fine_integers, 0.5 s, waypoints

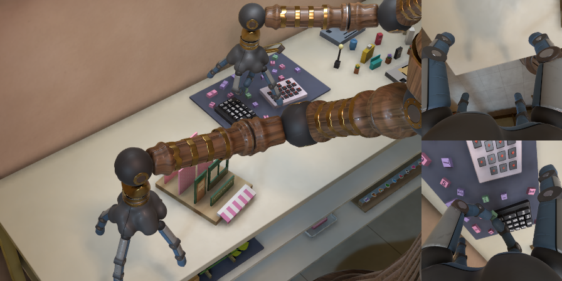R 636 -388 64, 1 0 -100, 10 99 0, 9, tips 0 -14 163, 126 0 172, 0 15 163, -126 0 172. L 630 357 158, 0 0 -100, 0 -100 0, 195, tips 0 110 179, 110 0 179, 0 -110 179, -110 0 179. Base. Camera 151 1156 1469, 25 -65 -72, -92 -39 3
63624,-38758,6388,1618,31240,59,898,0,-1373,16311,12625,2,17243,-31,1485,16277,-12630,2,17240,62958,35726,15766,-31400,7,33,19540,0,10970,17885,10978,0,17881,-1,-10981,17880,-10984,-1,17878,0,0,0

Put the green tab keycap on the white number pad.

55129,-42957,5717,9711,29823,23,0,0,-1021,16015,12596,2,17262,-60,994,15848,-12599,3,17259,63001,35797,15719,-31404,4,14,19540,0,10970,17885,10978,0,17881,-1,-10981,17880,-10984,-1,17878,-7,15,3
